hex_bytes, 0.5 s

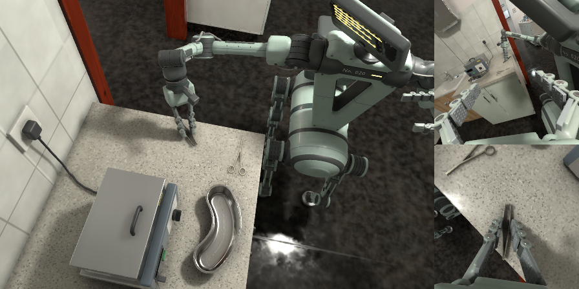R -38 889 561, 18 91 -37, -90 0 -43, 19. L 578 699 524, -97 22 11, 16 23 96, 116. Camera 918, 6 87 50, 100 -7 0

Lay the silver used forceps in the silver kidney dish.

94C81667B800800800FFF800800800800800800000
